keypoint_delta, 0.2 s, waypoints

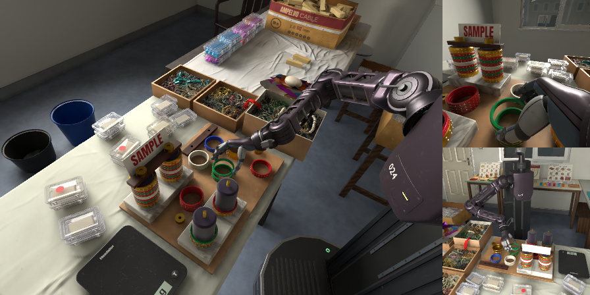R 61 626 507, -42 77 -48, -81 -7 58, 66, tips 15 2 105, 18 84 105, 3 77 105, -11 85 102, -23 83 88. Base. Camera 693, 6 73 68, 100 -8 0

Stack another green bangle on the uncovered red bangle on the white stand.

R491460492509499505523502472t499511500m501489499r500499500 B500500500
